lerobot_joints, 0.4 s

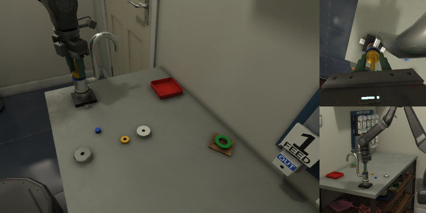R joints 3 39 91 0 49 -14, 535 -90 122, 1 0 -100, 18 -98 0, 37. Torso joints 452. Base. Camera 300 -671 481, 58 48 -66, 68 -73 7
{"j1.pos": 3.0, "j2.pos": 39.3, "j3.pos": 90.9, "j4.pos": 0.3, "j5.pos": 49.5, "j6.pos": -13.5, "grip.pos": 33, "t1.pos": 452.3, "forward.pos": 0.0, "left.pos": 0.0, "turn_left.pos": 0.0}

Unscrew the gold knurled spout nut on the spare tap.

{"j1.pos": 3.0, "j2.pos": 39.2, "j3.pos": 91.0, "j4.pos": -0.2, "j5.pos": 49.5, "j6.pos": -37.2, "grip.pos": 25, "t1.pos": 452.3, "forward.pos": -0.1, "left.pos": 0.0, "turn_left.pos": 0.0}
